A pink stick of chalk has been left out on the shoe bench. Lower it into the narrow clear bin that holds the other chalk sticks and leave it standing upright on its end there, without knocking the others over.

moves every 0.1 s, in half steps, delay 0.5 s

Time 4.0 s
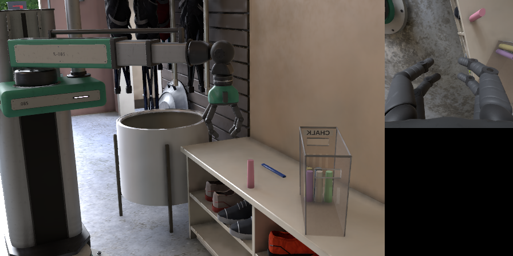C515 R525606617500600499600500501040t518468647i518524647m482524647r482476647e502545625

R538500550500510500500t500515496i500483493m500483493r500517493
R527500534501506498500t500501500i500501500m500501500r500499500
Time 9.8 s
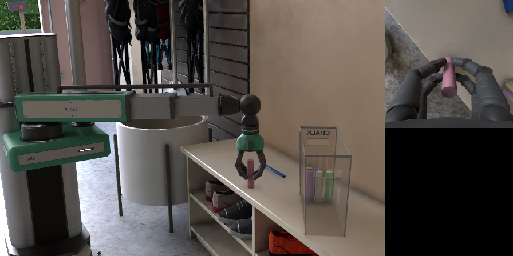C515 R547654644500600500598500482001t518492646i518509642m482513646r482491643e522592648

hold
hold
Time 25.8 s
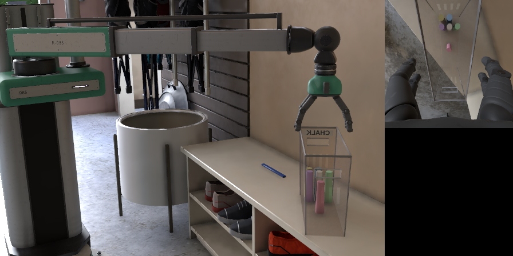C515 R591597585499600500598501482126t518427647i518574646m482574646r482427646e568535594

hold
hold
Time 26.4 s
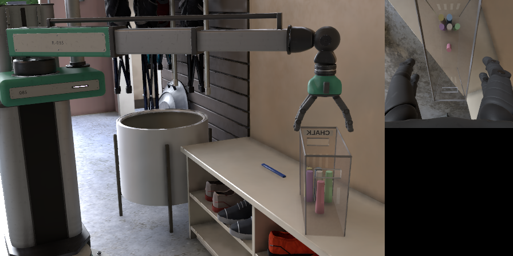C515 R591597585499600500598501482126t518426647i518574646m482574646r482426646e568535594

hold
hold
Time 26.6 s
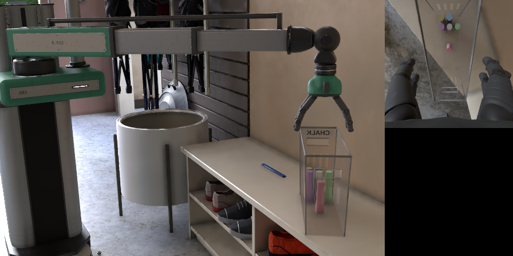C515 R591597585499600500598501482126t518426647i518574646m482574646r482426646e568535594

hold
hold
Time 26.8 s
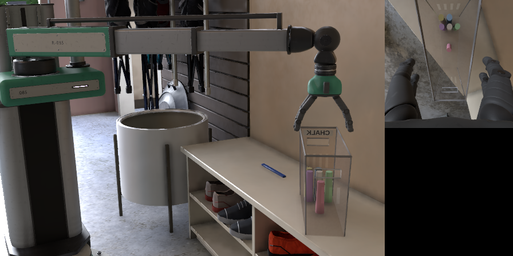C515 R591597585499600500598501482126t518426647i518574646m482574646r482426646e568535594

done
